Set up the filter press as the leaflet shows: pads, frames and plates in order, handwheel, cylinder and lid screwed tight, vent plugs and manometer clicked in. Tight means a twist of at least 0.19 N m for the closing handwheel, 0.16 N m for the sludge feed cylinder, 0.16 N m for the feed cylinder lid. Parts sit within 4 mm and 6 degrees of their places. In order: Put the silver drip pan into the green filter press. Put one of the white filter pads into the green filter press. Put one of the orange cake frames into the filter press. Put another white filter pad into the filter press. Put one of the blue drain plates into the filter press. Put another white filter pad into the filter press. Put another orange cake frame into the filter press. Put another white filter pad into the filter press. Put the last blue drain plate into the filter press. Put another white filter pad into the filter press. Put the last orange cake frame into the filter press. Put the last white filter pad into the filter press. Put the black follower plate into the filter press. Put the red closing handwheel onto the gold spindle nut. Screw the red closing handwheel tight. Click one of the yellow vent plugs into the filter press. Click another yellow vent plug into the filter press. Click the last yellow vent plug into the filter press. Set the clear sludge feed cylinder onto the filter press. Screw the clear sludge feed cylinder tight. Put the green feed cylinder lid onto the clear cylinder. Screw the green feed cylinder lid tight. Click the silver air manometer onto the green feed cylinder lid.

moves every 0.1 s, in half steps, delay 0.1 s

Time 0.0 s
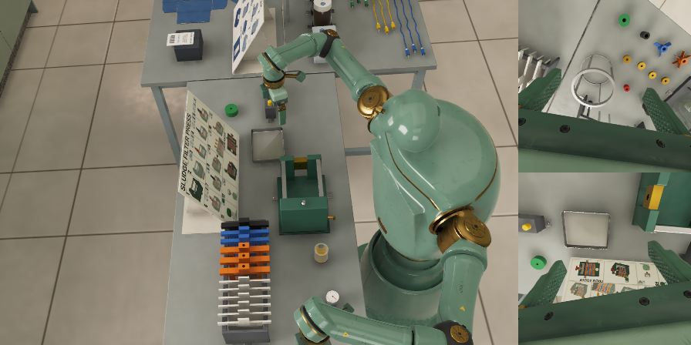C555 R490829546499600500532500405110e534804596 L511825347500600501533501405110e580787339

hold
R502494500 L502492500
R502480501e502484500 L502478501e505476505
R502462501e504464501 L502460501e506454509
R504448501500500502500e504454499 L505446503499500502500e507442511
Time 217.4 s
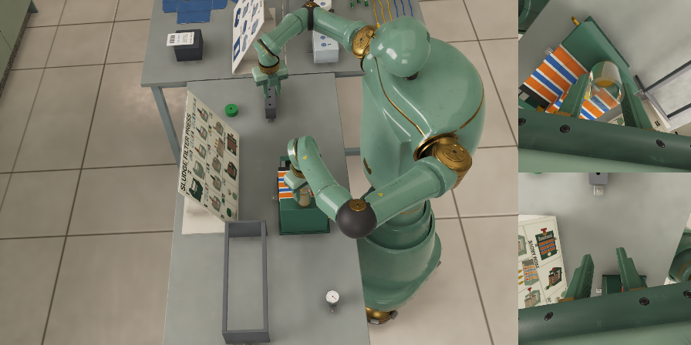C555 R486838572500600500596499528032e522804631 L509845472500600500406501466044e537775407

L500498498498612500500
L500498498498612500500
L500496498498612500500e501540494
L498496499498612500500
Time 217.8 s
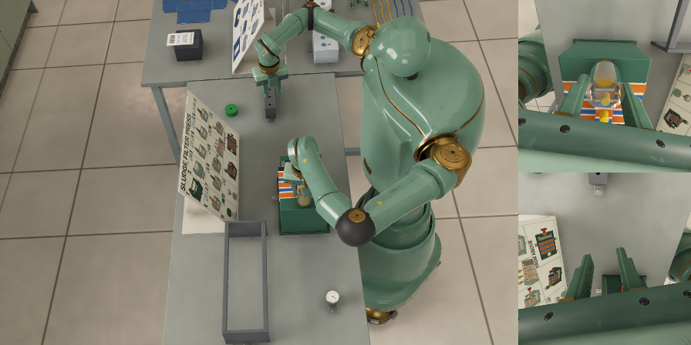C555 R486838572500600500596500528032e522804631 L509845472501600500412501547044e537784406

L498496499499612502500
L498496499500612502500
L496496501500614502500
L496496501500612502500
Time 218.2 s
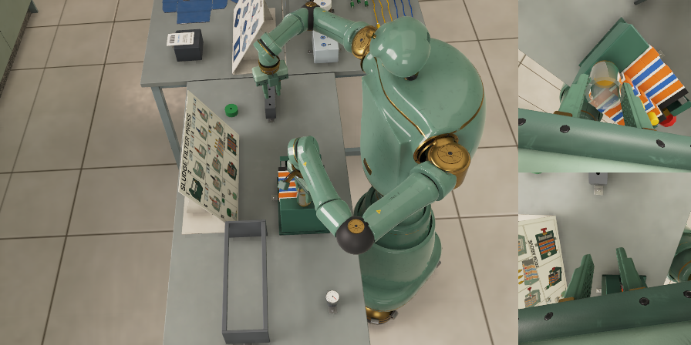C555 R486838572500600500596500528032e522804631 L509845471501600500476501597044e538791406

L496496501500612502500
L496496501500612502500e503540505
L497496503500612502500
L497496503500612502500
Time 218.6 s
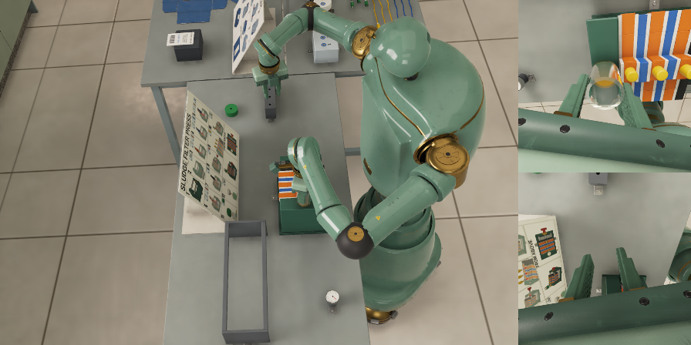C555 R486838572500600500596499528032e522804631 L509845471501600499547500588044e538799407

L497496505500612502500
L497496505500612502500
L497496505500614502500e503544514
L497496505500606502500
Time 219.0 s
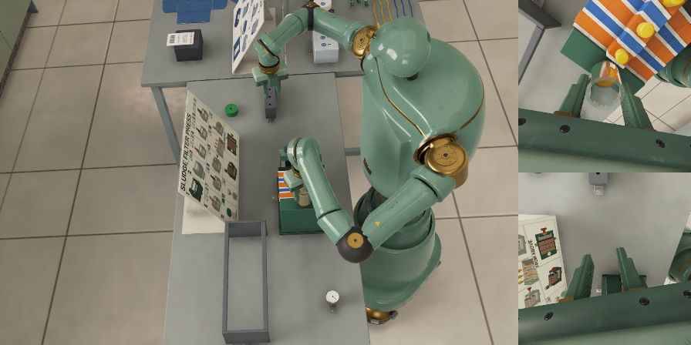C555 R486838572500600500596499528032e522804631 L509845471501600499599499514044e539807409

L497494505502566501500
L499494506502524501500
hold
hold
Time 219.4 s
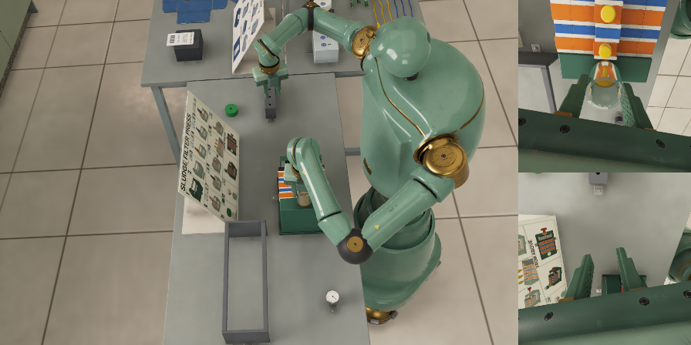C555 R486838572500600500596499528032e522804631 L509845471501600499599499484044e539810410

L500500502500500500500
hold
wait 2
L500500500500500500500
hold
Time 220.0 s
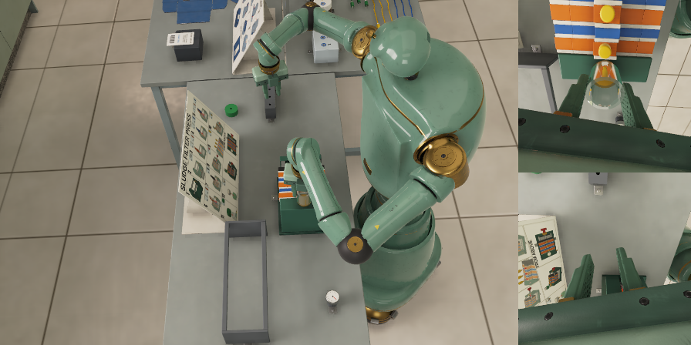C555 R486838572500600500596499528032e522804631 L509845471501600499599499484044e540810410

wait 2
L499498502502452501513
L499496504502404501500
L499496504502386501500
L500496502500388500500e496464491
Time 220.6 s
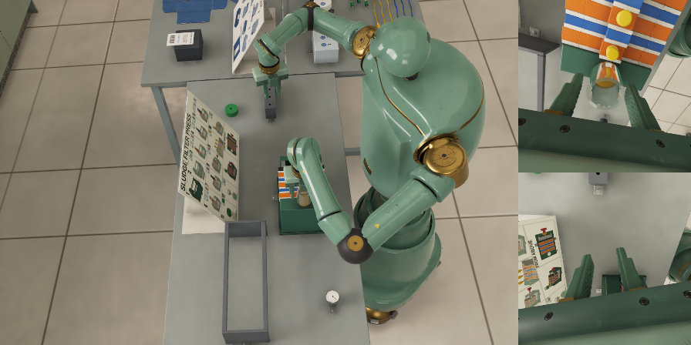C555 R486838572500600500596499528032e522804631 L509845471500600500592500538057e539804408

L502498501500388500500
L502498501502388500500
L502498500502388500500
L502498500500388500500
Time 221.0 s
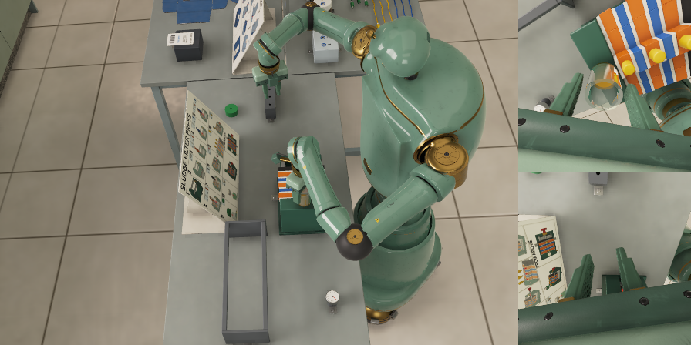C555 R486838572500600500596499528032e522804631 L509845472500600500533500594057e538796407

L500500500500388500500
L500500500502388500500e500470498
L502498500502388500500
L501498498500390500500
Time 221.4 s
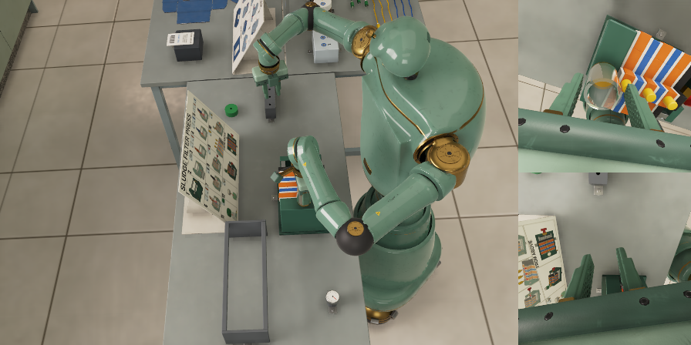C555 R486838572501600500596499528032e522804631 L509845472500600500462500592057e538789406

L502500500500390500500
L500500500500388500500
L500498500502388500500
L502498500502388500500
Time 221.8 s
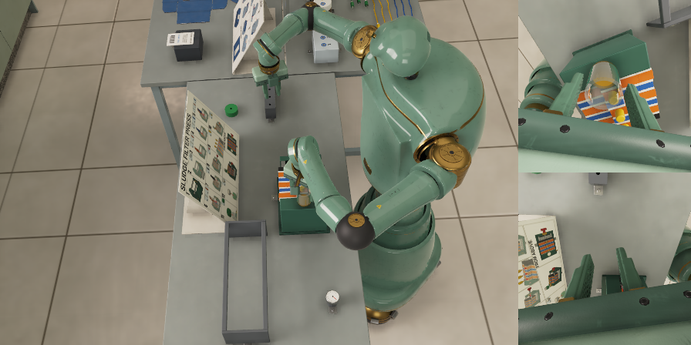C555 R486838572501600500596499528032e522804631 L509845471500600500403500524057e537780407

L502500500501388498500
L502500500500388498500
L500498500500388500500
L500498500500388500500
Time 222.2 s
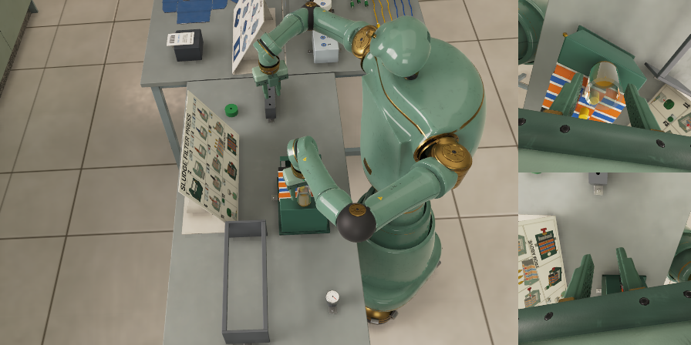C555 R486838572500600500596499528032e522804631 L509845471501600500412500453057e537772408

L502498500500388500500e502468508
L502498500500396500478
L500498502502436500500
L500500502502476500500
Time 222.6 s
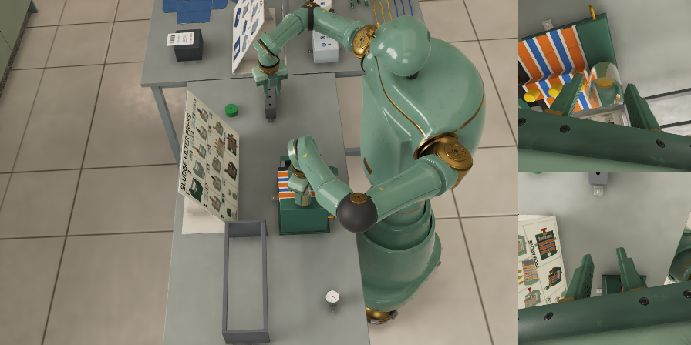C555 R486838572500600500596499528032e522804631 L509845471500600500470500405042e538767410

hold
L500500500500508500500
L500500500500548500500
L500500500500588500490
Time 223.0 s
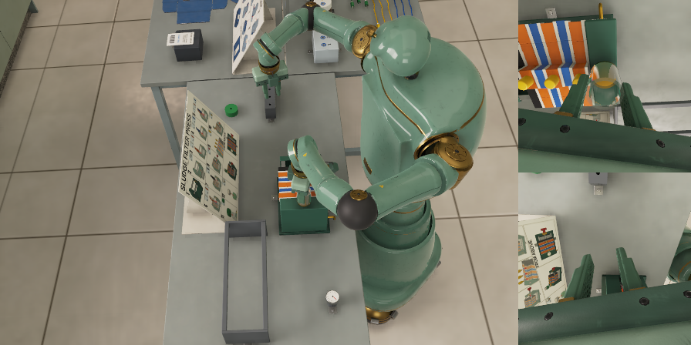C555 R486838572500600500596499528032e522804631 L509845472501600500461500408042e537768410

L500498500500608500500
L500498500500614500500
L500498500500614500500
L500498500500612500500
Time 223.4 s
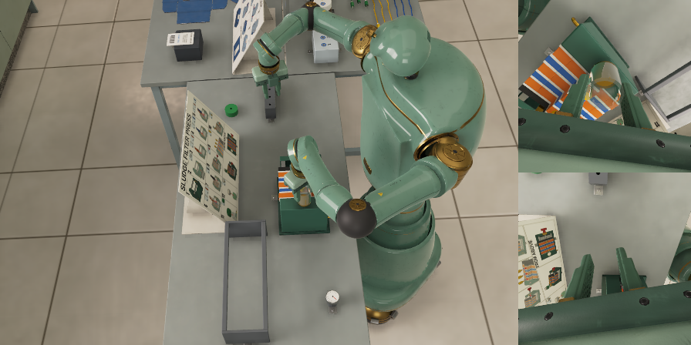C555 R486838572500600500596499528032e522804631 L509845471500600500410500457042e537775408

L500498500500612500500
L500498500500612500500
L500498500500612500500e499542496
L498498500500612500500
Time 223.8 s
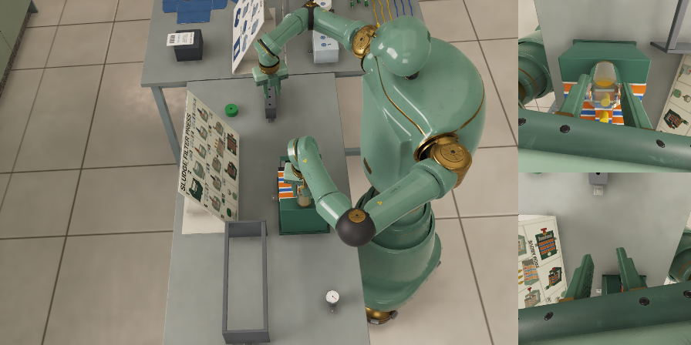C555 R486838572500600500596500528032e522804631 L509845471501600500412501547042e537783406

L498498500500612500500
L498498500500612502500
L498498500499612502500
L499498502499612502500
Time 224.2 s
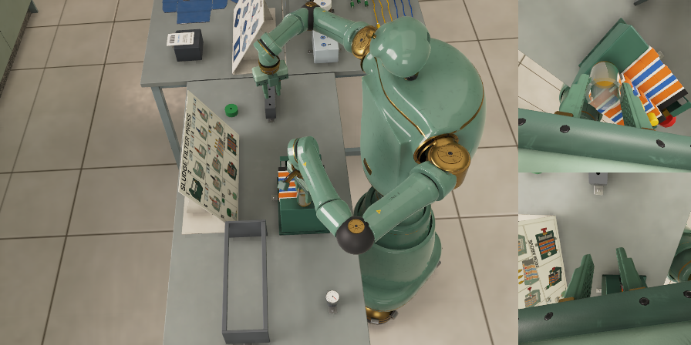C555 R486838572500600500596500528032e522804631 L509845471501600500476500597042e538791406

L499498502500612502500
L499498502500614502500e503542505
L499496502500614502500
L499496502500612502500
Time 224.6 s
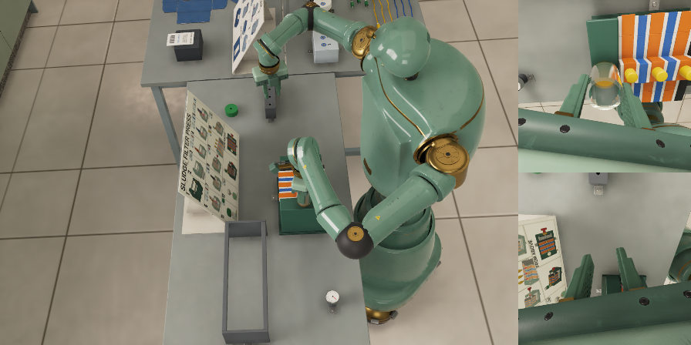C555 R486838572500600500596499528032e522804631 L509845471501600500556500583042e538799407

L499496502500612502500
L499496502500612502500e505542511
L499496502500612502500
L499496502501604504500
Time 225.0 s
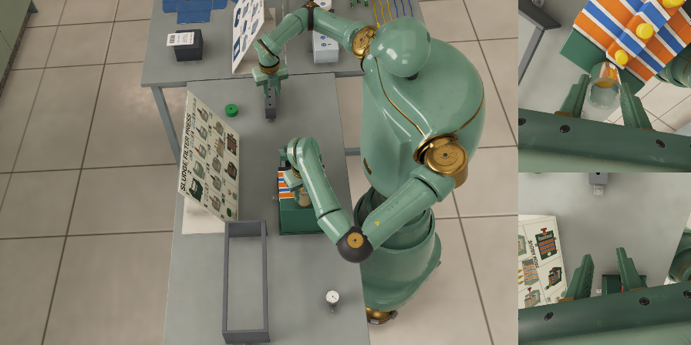C555 R486838572500600500596499528032e522804631 L509845471501600500599499514042e539807409

L499496502500566502500
L499496502500524502500
hold
hold
